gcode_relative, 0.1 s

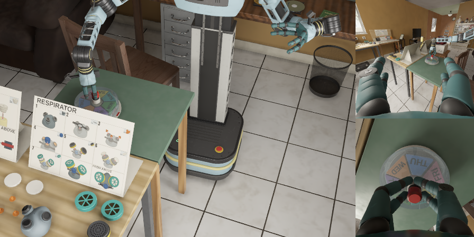R 507 -411 100, 0 0 -100, -85 -53 0, 0, tips 19 -11 127, 19 6 126, -19 21 130, -19 -21 131. L 290 350 396, 58 -81 -7, -81 -58 -2, 112, tips 19 66 131, 19 -66 131, -19 -66 131, -19 66 131. Base. Camera 1819 370 1451, -67 -20 -71, -28 96 0

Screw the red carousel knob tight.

T1 G91 G1 X0.7 Y0.7 Z0.0 A0.0 B0.0 C1.5 S4.7
T1 M100 (thumb) 0.0 -3.4 0.9
T1 M100 (index) 0.0 3.1 1.0
T1 M100 (middle) 0.0 3.7 1.1
T1 M100 (ring) 0.0 -2.5 0.2
